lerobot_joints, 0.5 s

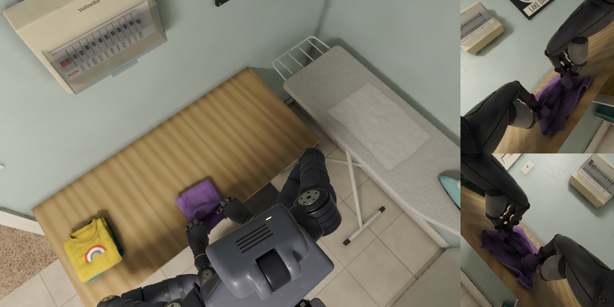R joints 36 40 -118 131 -57 -93 93, 310 -74 43, 60 8 -80, 75 29 59, 0, tips 13 41 124, 22 52 126, 3 52 126, -12 47 122, -28 49 110. L joints 39 37 -118 130 -54 -87 91, 317 39 43, 58 -15 -80, -71 39 -59, 0, tips 12 -41 124, 20 -49 125, 4 -52 127, -13 -47 122, -28 -49 109. Torso joints 742. Base. Camera 80 71 1266, 30 -24 -92, -62 -79 0
{"right_j1.pos": 36.0, "right_j2.pos": 39.6, "right_j3.pos": -118.4, "right_j4.pos": 131.0, "right_j5.pos": -57.0, "right_j6.pos": -93.1, "right_j7.pos": 92.6, "right_grip.pos": 0, "right_thumb_x.pos": 12.9, "right_thumb_y.pos": 41.5, "right_thumb_z.pos": 124.0, "right_index_x.pos": 21.9, "right_index_y.pos": 52.0, "right_index_z.pos": 126.1, "right_middle_x.pos": 3.2, "right_middle_y.pos": 51.6, "right_middle_z.pos": 125.8, "right_ring_x.pos": -12.2, "right_ring_y.pos": 47.0, "right_ring_z.pos": 122.0, "right_little_x.pos": -27.9, "right_little_y.pos": 49.0, "right_little_z.pos": 109.6, "left_j1.pos": 39.1, "left_j2.pos": 36.9, "left_j3.pos": -118.2, "left_j4.pos": 130.0, "left_j5.pos": -53.7, "left_j6.pos": -86.8, "left_j7.pos": 90.7, "left_grip.pos": 0, "left_thumb_x.pos": 12.2, "left_thumb_y.pos": -41.0, "left_thumb_z.pos": 123.5, "left_index_x.pos": 20.3, "left_index_y.pos": -49.2, "left_index_z.pos": 125.2, "left_middle_x.pos": 4.1, "left_middle_y.pos": -52.2, "left_middle_z.pos": 126.6, "left_ring_x.pos": -12.7, "left_ring_y.pos": -47.3, "left_ring_z.pos": 121.8, "left_little_x.pos": -27.6, "left_little_y.pos": -49.0, "left_little_z.pos": 108.7, "t1.pos": 741.9, "forward.pos": 0.0, "left.pos": 0.0, "turn_left.pos": 0.0}

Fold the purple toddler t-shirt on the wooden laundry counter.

{"right_j1.pos": 33.8, "right_j2.pos": 38.8, "right_j3.pos": -119.6, "right_j4.pos": 129.6, "right_j5.pos": -61.4, "right_j6.pos": -94.7, "right_j7.pos": 92.5, "right_grip.pos": 0, "right_thumb_x.pos": 16.7, "right_thumb_y.pos": 56.8, "right_thumb_z.pos": 118.2, "right_index_x.pos": 20.1, "right_index_y.pos": 39.5, "right_index_z.pos": 121.4, "right_middle_x.pos": 4.1, "right_middle_y.pos": 45.2, "right_middle_z.pos": 122.8, "right_ring_x.pos": -12.2, "right_ring_y.pos": 47.6, "right_ring_z.pos": 121.9, "right_little_x.pos": -27.8, "right_little_y.pos": 49.0, "right_little_z.pos": 109.6, "left_j1.pos": 36.9, "left_j2.pos": 36.5, "left_j3.pos": -119.6, "left_j4.pos": 128.7, "left_j5.pos": -58.6, "left_j6.pos": -88.3, "left_j7.pos": 91.0, "left_grip.pos": 0, "left_thumb_x.pos": 17.0, "left_thumb_y.pos": -55.4, "left_thumb_z.pos": 118.0, "left_index_x.pos": 19.6, "left_index_y.pos": -38.9, "left_index_z.pos": 120.8, "left_middle_x.pos": 4.7, "left_middle_y.pos": -45.4, "left_middle_z.pos": 123.3, "left_ring_x.pos": -12.7, "left_ring_y.pos": -48.0, "left_ring_z.pos": 121.8, "left_little_x.pos": -27.6, "left_little_y.pos": -49.4, "left_little_z.pos": 109.2, "t1.pos": 741.9, "forward.pos": 0.1, "left.pos": 0.0, "turn_left.pos": 0.0}
